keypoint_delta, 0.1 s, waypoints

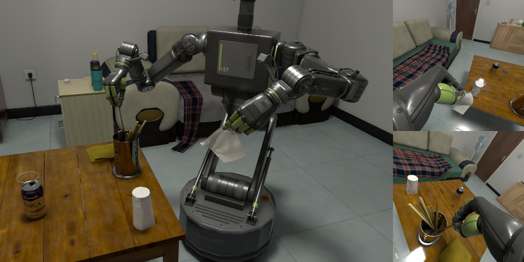R -284 473 1221, 11 98 -19, -56 -10 -83, 0, tips 15 39 124, 24 52 125, 6 53 125, -10 43 56, -22 42 51. L 108 385 849, -55 76 34, 54 1 84, 0, tips 16 -39 125, 18 -52 126, 6 -45 63, -10 -43 56, -22 -42 51. Camera 1323, 2 43 90, 100 -5 0

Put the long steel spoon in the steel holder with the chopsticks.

R486504506508498496507498496t501511496i499495498m500495498r500500500l501500501 L500500500502500503498500496t500487496i501511496m500500500r500500500l501501500
